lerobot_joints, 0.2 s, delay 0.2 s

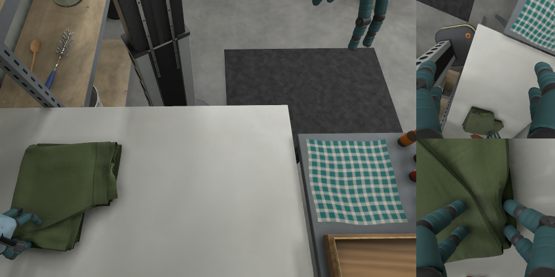R joints 26 59 -71 35 -70 52 -170, 288 -585 51, -10 11 -99, 66 -74 -15, 42, tips 19 -30 131, 19 29 131, -19 31 131, -19 -31 131. L joints 100 82 -102 134 -87 83 43, 344 260 396, -2 -10 -100, 99 -15 0, 112, tips 18 66 131, 19 -67 131, -19 -66 131, -19 66 131. Torso joints 937. Base. Camera 587 -197 790, -35 20 -91, 51 86 0
{"right_j1.pos": 25.9, "right_j2.pos": 58.8, "right_j3.pos": -71.0, "right_j4.pos": 35.0, "right_j5.pos": -69.9, "right_j6.pos": 52.3, "right_j7.pos": -170.4, "right_grip.pos": 38, "right_thumb_x.pos": 18.6, "right_thumb_y.pos": -29.8, "right_thumb_z.pos": 131.4, "right_index_x.pos": 18.6, "right_index_y.pos": 28.9, "right_index_z.pos": 131.0, "right_middle_x.pos": -18.6, "right_middle_y.pos": 31.1, "right_middle_z.pos": 131.4, "right_ring_x.pos": -18.6, "right_ring_y.pos": -31.1, "right_ring_z.pos": 131.2, "left_j1.pos": 99.7, "left_j2.pos": 81.8, "left_j3.pos": -102.1, "left_j4.pos": 134.0, "left_j5.pos": -86.6, "left_j6.pos": 83.4, "left_j7.pos": 43.2, "left_grip.pos": 100, "left_thumb_x.pos": 18.2, "left_thumb_y.pos": 66.1, "left_thumb_z.pos": 131.4, "left_index_x.pos": 18.6, "left_index_y.pos": -66.6, "left_index_z.pos": 131.4, "left_middle_x.pos": -18.6, "left_middle_y.pos": -66.4, "left_middle_z.pos": 131.0, "left_ring_x.pos": -18.6, "left_ring_y.pos": 66.3, "left_ring_z.pos": 131.4, "t1.pos": 937.0, "forward.pos": 0.0, "left.pos": 0.0, "turn_left.pos": 0.0}

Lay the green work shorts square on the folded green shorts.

{"right_j1.pos": 25.2, "right_j2.pos": 59.6, "right_j3.pos": -71.2, "right_j4.pos": 36.8, "right_j5.pos": -69.9, "right_j6.pos": 51.6, "right_j7.pos": -169.5, "right_grip.pos": 24, "right_thumb_x.pos": 18.6, "right_thumb_y.pos": -21.6, "right_thumb_z.pos": 131.5, "right_index_x.pos": 18.6, "right_index_y.pos": 21.1, "right_index_z.pos": 131.0, "right_middle_x.pos": -18.6, "right_middle_y.pos": 23.1, "right_middle_z.pos": 131.4, "right_ring_x.pos": -18.6, "right_ring_y.pos": -25.1, "right_ring_z.pos": 131.3, "left_j1.pos": 99.7, "left_j2.pos": 81.6, "left_j3.pos": -102.1, "left_j4.pos": 133.9, "left_j5.pos": -86.5, "left_j6.pos": 83.5, "left_j7.pos": 43.2, "left_grip.pos": 100, "left_thumb_x.pos": 18.1, "left_thumb_y.pos": 66.1, "left_thumb_z.pos": 131.4, "left_index_x.pos": 18.6, "left_index_y.pos": -66.6, "left_index_z.pos": 131.4, "left_middle_x.pos": -18.6, "left_middle_y.pos": -65.7, "left_middle_z.pos": 130.7, "left_ring_x.pos": -18.6, "left_ring_y.pos": 66.2, "left_ring_z.pos": 131.5, "t1.pos": 936.8, "forward.pos": 0.0, "left.pos": 0.0, "turn_left.pos": 0.0}
